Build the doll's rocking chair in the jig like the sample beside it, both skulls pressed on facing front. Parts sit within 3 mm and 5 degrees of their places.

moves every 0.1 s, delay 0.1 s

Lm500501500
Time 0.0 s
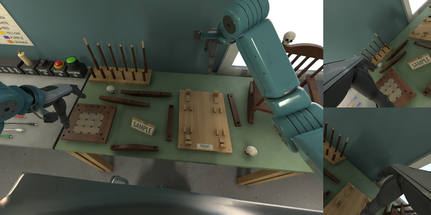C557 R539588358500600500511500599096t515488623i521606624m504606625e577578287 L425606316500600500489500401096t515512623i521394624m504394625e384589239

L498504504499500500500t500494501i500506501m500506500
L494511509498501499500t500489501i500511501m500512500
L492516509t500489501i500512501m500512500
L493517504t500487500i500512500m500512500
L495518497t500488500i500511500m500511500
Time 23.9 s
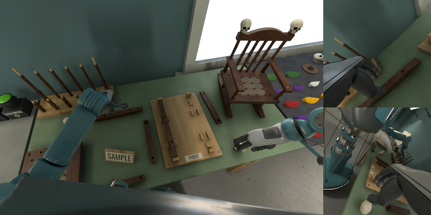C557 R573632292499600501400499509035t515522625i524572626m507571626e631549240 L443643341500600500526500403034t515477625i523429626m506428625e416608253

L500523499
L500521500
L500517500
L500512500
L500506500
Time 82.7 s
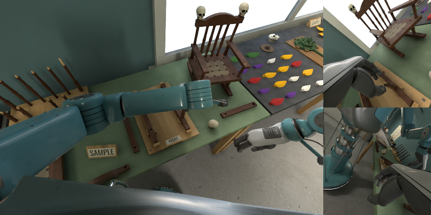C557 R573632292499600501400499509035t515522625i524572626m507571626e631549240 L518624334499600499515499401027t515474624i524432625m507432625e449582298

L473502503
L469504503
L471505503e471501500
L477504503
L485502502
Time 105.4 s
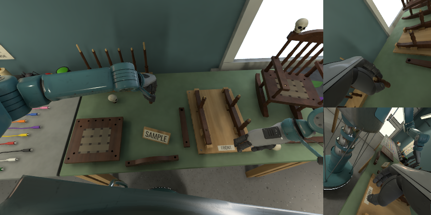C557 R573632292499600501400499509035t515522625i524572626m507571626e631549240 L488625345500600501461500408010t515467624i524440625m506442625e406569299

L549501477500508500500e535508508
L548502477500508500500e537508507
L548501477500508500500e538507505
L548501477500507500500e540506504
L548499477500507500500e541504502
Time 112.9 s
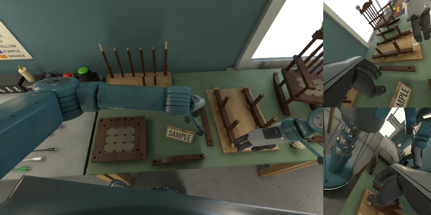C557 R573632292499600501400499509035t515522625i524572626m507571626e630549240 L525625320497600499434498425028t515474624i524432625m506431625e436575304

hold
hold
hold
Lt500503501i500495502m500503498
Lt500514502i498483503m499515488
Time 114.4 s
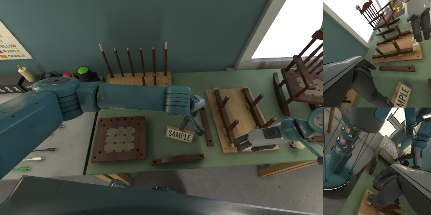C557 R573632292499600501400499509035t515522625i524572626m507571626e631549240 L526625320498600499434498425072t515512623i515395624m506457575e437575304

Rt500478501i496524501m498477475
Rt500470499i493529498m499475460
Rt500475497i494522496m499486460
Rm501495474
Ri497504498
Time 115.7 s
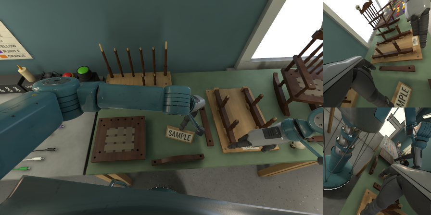C557 R573632293499600501400499510071t515488623i515605623m506544574e631549240 L525625320498600499434498425071t515512623i515395624m506457575e437575304

R471502507497511503500t500509501 L466505497499494496500i500509501
R465503509497513503500t500507501 L458506496499492495500t500494501i500505501
R461504509496515504500t500504501i500495501 L452508495498491495500t500497501i500503501m500500498e450504485
R460504510496517504500t500502500i500499500 L449508495498490495500t500499500i500501500m500500499e448500481
R460503510496518504500 L448509495498489494500t500498500i500503500e448499475
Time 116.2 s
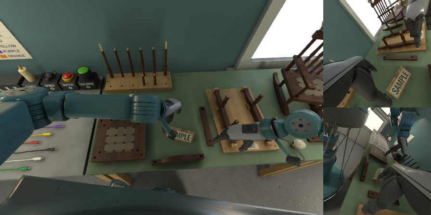C557 R553634297492600495407494536054t515499625i516593626m506544574e627555250 L502629317507600497447501416056t516502625i515406626m506457574e411577296

R461503510496518505500 L448508495498489494500m500500499e448496471
R461504508496517505500 L448508495498489494500m500500498e450492469
R462503509496517504500 L448508495498489494500i500499500m500500501
R463503509496518504500 L447508495498489494500
R463503509496518505500 L447508495498489494500
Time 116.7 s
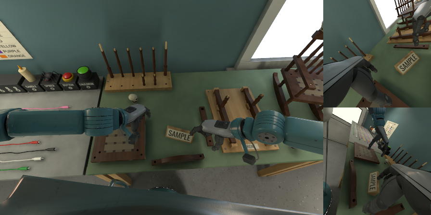C557 R534635301483598492421492561054t515499624i516594625m506544574e621563258 L477633315518598496463503407054t516500625i515407626m506457573e390575283

R464503510496518505500 L448509495498488494500
R465503510496519505500 L448510494498488494500
R464504509496518504500 L448510495498488493500
R464505508496518504500 L448509495498489493500
R465506509496518504500e467531503 L448508495498489494500
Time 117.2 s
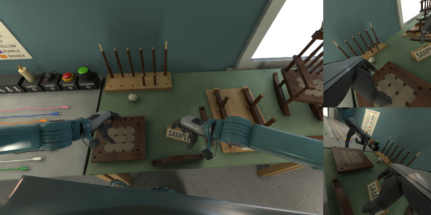C557 R512637306471595491449493585054t515499624i516594625m506544574e605584260 L447638312532595498486503401054t516500625i515406626m506457574e369559260

R465506509496518504500e465529502 L448507495498489494500
R463505509496517504500e461528501 L452509495498489494500
R462504508496517504500e458526499 L458510495499491495500
R463506508497517504500e457523498 L471512497499493496500
R466508507497516504500 L484512498499495498500
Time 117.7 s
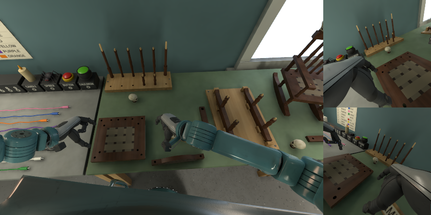C557 R492640311462592495479497598054t515499624i516594625m506544574e584598261 L424642309541591502504501400054t516500625i515406626m506457574e365548252

R475511505497512503500 L493510499
R486511503498508502500 L498508500500499499500
R494511502499505501500
R498509500
R499505500
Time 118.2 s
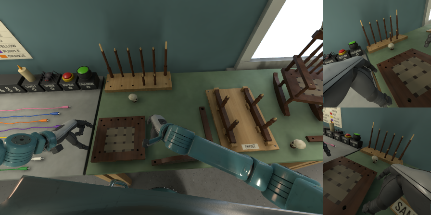C557 R485645313458591497493500600054t515499624i516594625m506544574e574603259 L422646309542591503506500400054t516500625i515406626m506457574e365550252

L500500500
hold
hold
R498507499500501501500 L501508500
R497515499 L503516501500499500500
R496520499 L503520501
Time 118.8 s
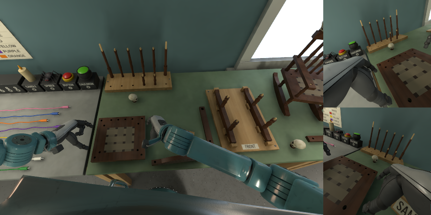C557 R484648313457590497494500600054t515499624i516594625m506544574e572604257 L423648309542591503506500400054t516500625i515406626m506457574e366553253

R497519500 L503519500
R498516500 L502516499
R499512500 L501512500
R499508500 L501508500e503506504
R499505500 L502505500
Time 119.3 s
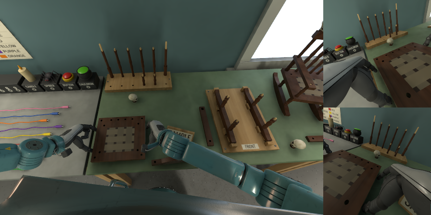C557 R483656313457590497494500600054t515499624i516594625m506544574e570605255 L424656309542591503507500400054t516500625i515406626m506457574e368560254

R497502500 L502502501
R495501500 L504501500
R495500500e496499503 L506501500t499500500
R495500500e497499503 L505500500
R496496499501500500500e498500502 L504497500500500500500
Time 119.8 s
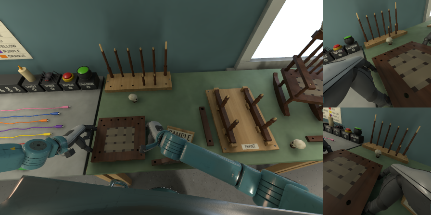C557 R481657313458590497494500600055t514499624i515594625m506544574e568605256 L425657309542591503507500400055t515501625i515406626m506457574e368560254

R497490499i500501500 L504491500t501498500i500501500m500500498
R499480500 L505480500
R502470500t503501500 L506471500m500500497
R507461501 L511462501t503498500i501502500
R513455503t504500501e517491511 L518456504
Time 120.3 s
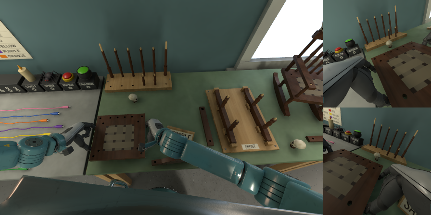C557 R482650312458591498494500600055t513499624i514595625m506544574e570605257 L427650309542591503507500400053t512500624i514406625m506457572e367555254

R523454504t504500501i502500501e524487512 L527455505
R532457505t505500501e531485509 L536457506m500500499
R539462507e536484505 L544462507
R544468508t502502500i501497500e539482502 L549469508
R547475508t501506501i501493501m500500498e542479497 L552475508i501500500m500500501
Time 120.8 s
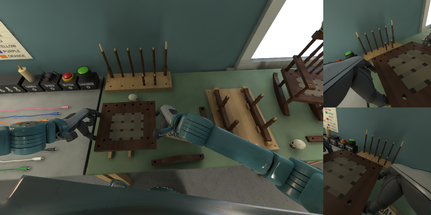C557 R496629315458591498494500600055t514499625i515595626m506544574e584598261 L441629312542591503507500400052t512499624i514407625m506457571e366551256

R550480508t501510501i501489501m500500497e543477493 L554480509t503500500
R551483509t502510501m500500497e542475489 L556484509
R552486509m500500497e541473486 L557486510
R552489509t502504500i501496500m500500497e539471484 L557488510e544534541
R553491509t502500500i501499500m500500497 L557491509e549530540
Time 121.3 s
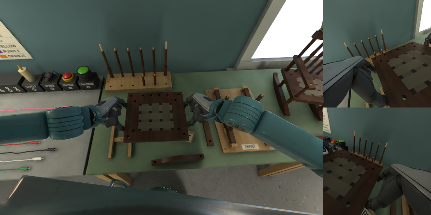C557 R526619321458591498494500600041t514509626i514586627m506544570e610583255 L471619318542591503507500400053t511500624i514407625m506457571e383572277

R553493509t501497500i501501500m500500497 L558493510t504499501e553526536
R553494509t501495500i501503500m500500497 L558494510e556522531
R553495509i501504499 L557495509e557518527
R553496509t502495499m500500501 L557496509e558514523
R553497509i501503500 L557497510e558510519
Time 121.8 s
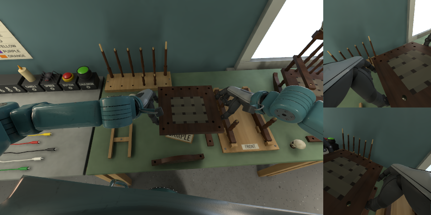C557 R552617325458591498494500600045t513506625i514588626m506544566e622570247 L497617323542591503507500400053t511500624i514407625m506457571e405581290

R553497510t502497499m500500503 L557497510e558505515
R554498510t502497500i502502500 L557499509e557502511
R554499510m500500502 L557499510e557499508
R553500509m500500502 L557499510e556497504
R553500509 L557500510e556494501
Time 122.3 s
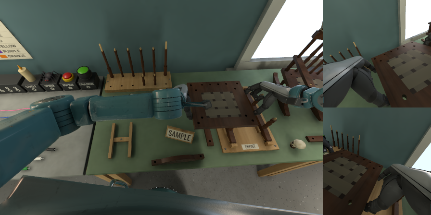C557 R584617331458591497494500600051t513502625i514592625m506544570e629559240 L529617329541591502507499400052t511499624i514407625m506457571e440583298

R553502510 L557502509e555487501
R552506510m500500501 L556505508e553476504
R547511509i501501500 L551509508e550476500
R539514507 L543513507e544486491
R525515505 L528515504
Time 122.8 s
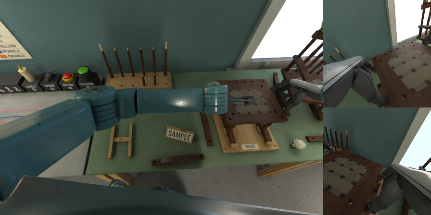C557 R611621336457590497494500600051t513502625i514592625m506544571e626562244 L556621334541591503507500400052t511499624i514407625m506457571e467575297

R512515503 L516514502
R504512502 L507511501m500500501
R500508501 L503508500
R498504500 L502504499
hold
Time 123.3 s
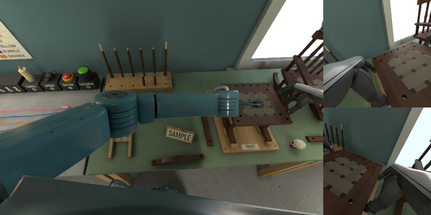C557 R617627337458591498494500600051t513502625i513593625m506544572e624566247 L562627335542591503507500400052t511499624i514407625m506457572e472575294

hold
hold
R497500500500499500500 L501501498
R497500500499499500500 L501502497499499500500
R497501500 L500502497
R497501501500498500500 L500501497499499499500
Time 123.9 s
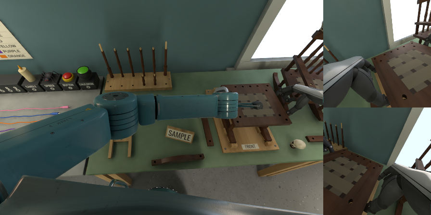C557 R617628337458591497494501600051t512502625i513593625m506544572e624566248 L562628334542591503508499400052t511499624i514407625m506457572e472576293

L501501498
L501500499
hold
hold
R497500500500500501500
hold
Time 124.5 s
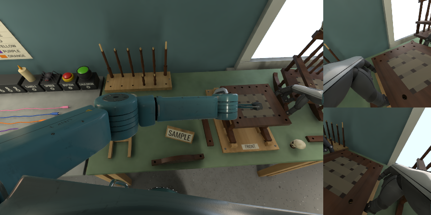C557 R617629337458591496493501600051t513502625i513593625m506544572e623567248 L562629334542591503508499400052t511499624i514407625m506457572e472576293

R498501500 L501501499
R498502500 L501502499
R498503500 L501503499
R497503500 L501503499
R497504500 L501504499
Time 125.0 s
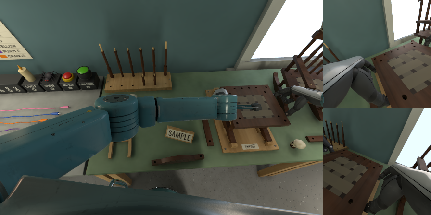C557 R617630337458591496493501600051t513502625i514593625m506544572e623567249 L562631334542591503508499400052t511499624i514407625m506457572e473577293

R497504500 L501504499
R497505500 L501505499
R498505500 L501505499
hold
hold
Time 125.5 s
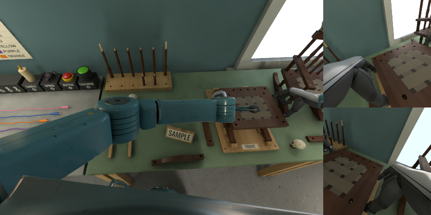C557 R617633337458591496493501600052t513502625i514593625m506544572e622569249 L562633334542591503508499400052t512499624i514407625m506457572e473578292

hold
Rt502498500m500500501 Lt503500500i501499500
Rt502496500i501503501m500500502 Lt503503500i501497500m500500501
Rt502494500i501505501m500500502 Lt503505500i501495500m500500502
Rt502494500i501505500m500500502 Lt503506500i501494500
Rt503495500i502504500 Lt504505500
Rt503496499 Lt504504500i501497500
Rt503502501i502502500 Lt505503500i502498500
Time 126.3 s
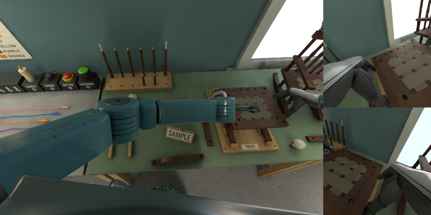C557 R617633337458591496493501600061t513495625i514597626m506544574e622569249 L562633334542591503508499400061t512505624i514401625m506457574e473578292

Rt502507501i501497501m500500498 Lt506503500
Rt502511502i501492502m500500497
Rm500500497 Lt506502500
R501498501t503507501m500500497 L497498499t505501500
R508495501m500500497 L491495499t505500500i501500500
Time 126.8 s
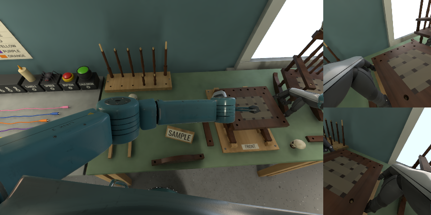C557 R617633337458591496493501600050t512503626i514592627m506544571e622569250 L562633334542591503508499400064t514507624i515400625m506457574e472578292

R511490501m500500497 L487492499499500501500t504500500
R510485500m500500497 L487489500i500501500e485497510
R505482499t500499500i500502500m500500497 L487488500500500500500t498494500i499507500e484496511
R498480498500500499500t500494498i500507498m500500506 L485490501t496488500i499512500
R496476498t500500498i500501498 L481490502t497487500i500513500
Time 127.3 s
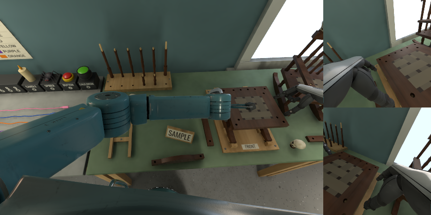C557 R621627337458590496493501600046t515506626i515590628m506544567e623566250 L557629334542591502508499400062t519506624i516402625m506457574e466578296

R499471500t500503498i500499498 L477487503t498489500i500505500
R502466501t500506499 L474486503t499495500i500505500
R502464502i500495499 L472486504t500498500
R502467501t500503500i500501500 L474487503t500499500i500504500m500500498
R501474501t500507500i500495500m500500498 L480489503i500501500m500499500e479495507
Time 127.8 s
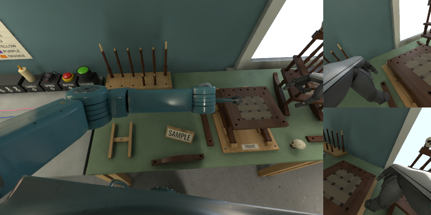C557 R621609337458591496493501600042t515509624i515588626m506544574e627558246 L543621335542591502508499400041t515492624i515415625m506457574e450577301

R501484500500500501500t499500500i500497500m500500501 L487493502t500498500i500503500m500500499
R500494500t500499500i500498499m500500501 Lt500499500i500499500m500500501
Rt500499500i500501500m500500501 Li500499500
Rt500504500i500497500m500500499
Rt500499500i500498500m499500500
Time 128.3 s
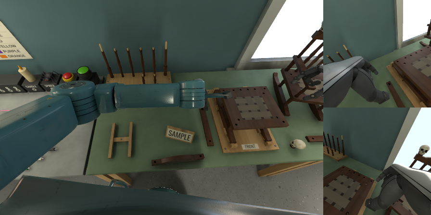C557 R621604337458591496493501600040t515511624i515586625m506544574e628557246 L538619336542591502508499400039t515491624i515416625m506457574e447576303

R500497500m500499500 L500497500e501506494
R500490500m500500501e497499501 L500490500e504516481
R500481500e494498501 L500482499e508518470
R499476499e492495502 L500476499e512512466
R500474500e492492503 L500475500e515505466
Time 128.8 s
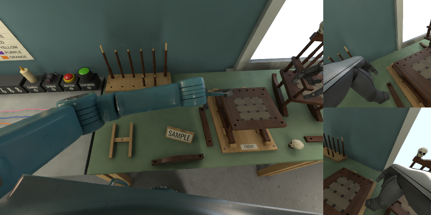C557 R621602338458590496493501600039t515510624i515584625m506544575e627559247 L538617337542591502508498400040t515491624i515416625m506457574e448584297

R500478500e492491504 L500478501e516501468
R500483500e491492504 L500483500e516498469
R500490500e490495505 L500489500e516498469
Re493501504 L500497500e514502476
Le507504488
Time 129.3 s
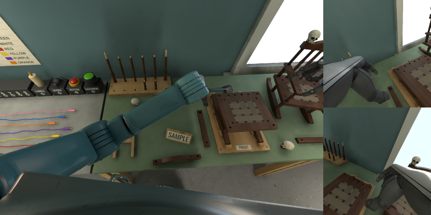C557 R622603341458590496493501600039t515509624i515584625m506544575e623567252 L539618340542591502508498400040t515491624i515416625m506457574e457596283

hold
hold
R500499500
B501497499
B506489494
